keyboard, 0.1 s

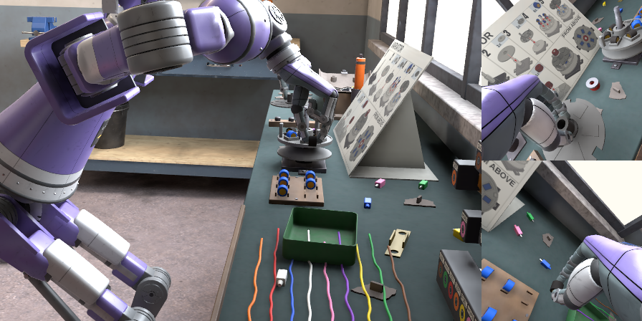R 141 268 1075, -2 99 -15, 99 0 -14, 3, tips 15 33 124, 16 58 126, 6 44 63, -10 42 56. L 146 288 1593, 0 100 0, -83 0 56, 16, tips 15 -30 124, 24 -61 125, 6 -61 125, -10 -43 55. Base. Camera 400, 1 29 96, 100 -2 0

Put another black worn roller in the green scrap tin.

R> a2 f3 s29 x3 L> x15
